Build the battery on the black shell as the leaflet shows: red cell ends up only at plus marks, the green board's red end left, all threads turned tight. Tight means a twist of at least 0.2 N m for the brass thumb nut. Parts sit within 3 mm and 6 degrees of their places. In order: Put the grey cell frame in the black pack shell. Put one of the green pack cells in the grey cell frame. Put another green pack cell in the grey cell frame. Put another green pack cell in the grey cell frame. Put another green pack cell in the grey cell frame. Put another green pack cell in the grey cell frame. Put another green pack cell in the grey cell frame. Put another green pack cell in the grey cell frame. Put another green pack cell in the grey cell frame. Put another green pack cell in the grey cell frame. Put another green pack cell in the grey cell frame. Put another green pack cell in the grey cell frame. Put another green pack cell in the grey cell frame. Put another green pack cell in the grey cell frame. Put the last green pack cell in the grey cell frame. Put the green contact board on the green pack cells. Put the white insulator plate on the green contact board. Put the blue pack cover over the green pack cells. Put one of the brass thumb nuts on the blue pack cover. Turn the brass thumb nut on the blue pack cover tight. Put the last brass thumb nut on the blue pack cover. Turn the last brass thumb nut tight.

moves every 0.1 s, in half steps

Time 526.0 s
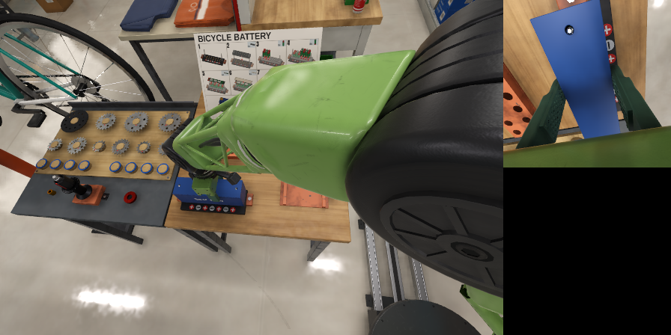C561 R455665318499600500490500401056e530530265

R500512500
R500510500
R500506500
hold
hold
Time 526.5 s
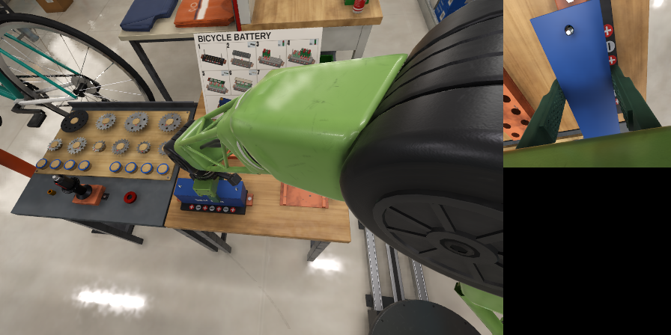C561 R455666318499600500490500401056e529531266

R500504500500500500511
hold
hold
hold
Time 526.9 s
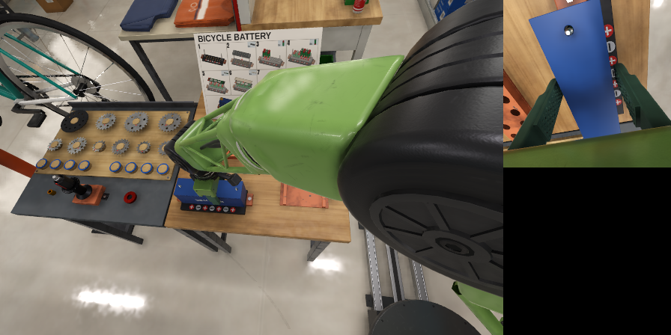C561 R455667318499600500490500401067e529532266

R500496500
R500486500
R500468500
R504442501
